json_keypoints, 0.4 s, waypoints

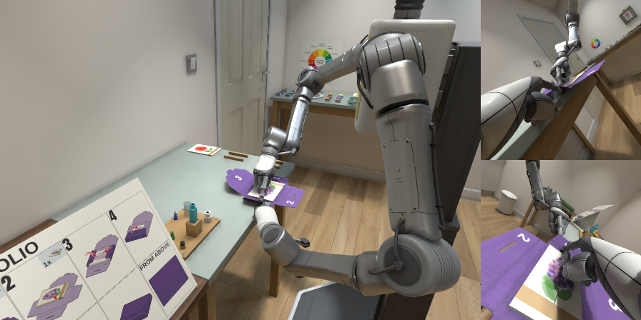R 414 4 795, -1 22 -98, -2 97 22, 0, tips 27 86 102, 31 120 131, 5 43 70, -11 41 63. L 352 160 773, 37 -50 -78, -46 63 -62, 0, tips 27 -86 101, 31 -118 132, 5 -43 69, -10 -41 63. Base. Camera 61 962 1398, 39 -82 -41, -90 -43 1
{"right": {"points": [414.2, -22.1, 911.6, 413.8, -5.3, 792.3, 413.3, 14.2, 796.8], "thumb": [27.3, 85.8, 101.6], "index": [30.7, 119.7, 131.2], "middle": [5.2, 43.3, 70.2], "ring": [-10.6, 40.7, 63.0]}, "left": {"points": [308.2, 219.9, 867.6, 347.4, 166.2, 767.2, 356.7, 153.5, 779.6], "thumb": [27.5, -86.3, 101.0], "index": [31.3, -117.5, 131.5], "middle": [5.2, -43.1, 69.4], "ring": [-10.2, -40.5, 63.2]}, "base": [0.0, 0.0, 0.000]}

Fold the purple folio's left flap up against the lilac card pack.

{"right": {"points": [413.4, -20.2, 909.5, 413.4, -5.3, 790.0, 412.9, 14.3, 794.1], "thumb": [27.5, 85.0, 102.6], "index": [31.4, 116.9, 131.4], "middle": [5.4, 43.2, 68.9], "ring": [-10.7, 40.7, 63.0]}, "left": {"points": [317.5, 208.7, 875.5, 356.6, 154.9, 775.1, 365.9, 142.3, 787.5], "thumb": [27.7, -86.3, 102.3], "index": [30.9, -121.3, 130.2], "middle": [5.4, -44.0, 69.2], "ring": [-10.2, -40.6, 63.1]}, "base": [-0.1, 0.0, 0.000]}
